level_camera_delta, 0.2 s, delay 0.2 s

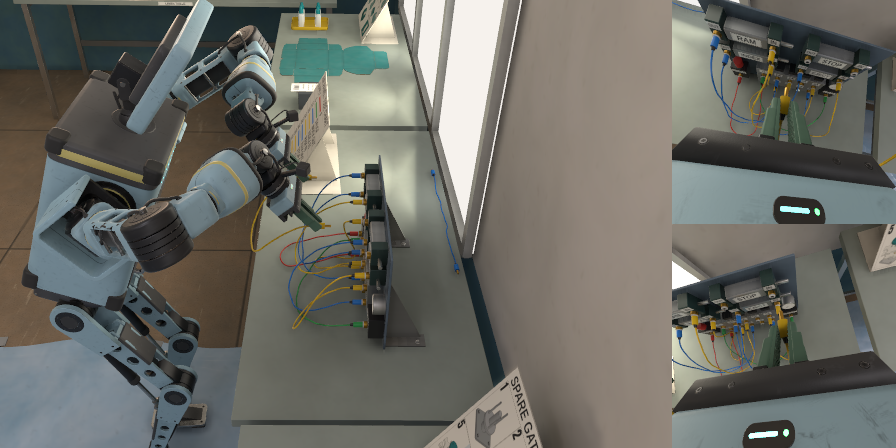R -34 848 1119, 65 76 0, 0 0 -100, 12. L -69 851 1323, 65 76 1, 2 1 -100, 12. Base. Camera 1218, 1 61 80, 100 -1 0

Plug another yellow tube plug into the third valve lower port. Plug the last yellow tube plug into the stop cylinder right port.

R502506497500500500488 L518526488500500500488
